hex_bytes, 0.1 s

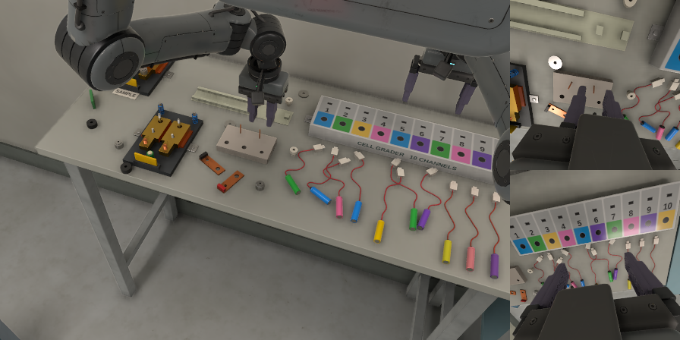R 374 634 718, 0 100 0, 94 0 -33, 94. L 32 741 771, 0 100 0, 94 0 -33, 30. Base. Camera 819, 2 77 64, 100 -2 0

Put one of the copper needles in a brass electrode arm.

80080080080080080000080180682D800800800AD8800800800
